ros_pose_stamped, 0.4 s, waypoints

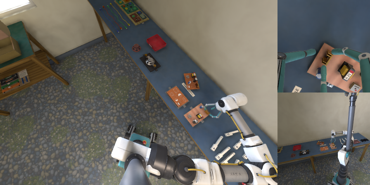R 502 -477 48, 0 0 -100, -78 62 0, 47, tips 0 -30 199, 26 15 199, -26 15 199. Base. Camera 105 8 1009, 35 13 -93, 32 -95 -1
pose: {position: {x: 0.5023, y: -0.4768, z: 0.0479}, orientation: {x: -0.434, y: 0.901, z: 0.001, w: 0.000}}
gripper: {position: 0.0470}
thumb: {thumb_x: 0.0000, thumb_y: -0.0301, thumb_z: 0.1995}
index: {index_x: 0.0260, index_y: 0.0147, index_z: 0.1995}
middle: {middle_x: -0.0258, middle_y: 0.0147, middle_z: 0.1993}
base: {forward: 0.0000, left: 0.0000, turn_left: 0.000}

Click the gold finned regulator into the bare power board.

pose: {position: {x: 0.5023, y: -0.4765, z: 0.0381}, orientation: {x: -0.434, y: 0.901, z: 0.001, w: 0.001}}
gripper: {position: 0.0475}
thumb: {thumb_x: 0.0000, thumb_y: -0.0303, thumb_z: 0.1995}
index: {index_x: 0.0263, index_y: 0.0150, index_z: 0.1995}
middle: {middle_x: -0.0261, middle_y: 0.0150, middle_z: 0.1994}
base: {forward: -0.0001, left: 0.0001, turn_left: 0.000}
